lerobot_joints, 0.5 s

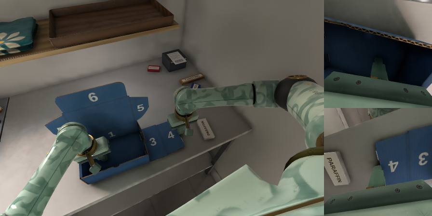R joints 54 53 -79 103 84 -86 85, 407 -272 21, 0 1 -100, 13 99 1, 0. L joints 36 12 -48 86 69 -109 74, 449 56 15, 4 -15 -99, 13 98 -14, 0. Torso joints 332. Base. Camera 133 -37 622, 55 -29 -78, -47 -88 0
{"right_j1.pos": 53.6, "right_j2.pos": 52.6, "right_j3.pos": -78.9, "right_j4.pos": 102.7, "right_j5.pos": 83.8, "right_j6.pos": -85.9, "right_j7.pos": 84.6, "right_grip.pos": 0, "left_j1.pos": 36.0, "left_j2.pos": 12.1, "left_j3.pos": -48.2, "left_j4.pos": 86.2, "left_j5.pos": 68.6, "left_j6.pos": -108.8, "left_j7.pos": 73.7, "left_grip.pos": 0, "t1.pos": 331.6, "forward.pos": 0.0, "left.pos": 0.0, "turn_left.pos": 0.0}

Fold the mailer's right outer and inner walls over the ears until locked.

{"right_j1.pos": 51.0, "right_j2.pos": 58.9, "right_j3.pos": -72.6, "right_j4.pos": 109.1, "right_j5.pos": 88.2, "right_j6.pos": -70.9, "right_j7.pos": 74.4, "right_grip.pos": 5, "left_j1.pos": 35.5, "left_j2.pos": 12.0, "left_j3.pos": -48.4, "left_j4.pos": 84.6, "left_j5.pos": 67.2, "left_j6.pos": -106.4, "left_j7.pos": 71.9, "left_grip.pos": 0, "t1.pos": 331.0, "forward.pos": 0.0, "left.pos": 0.1, "turn_left.pos": 0.0}
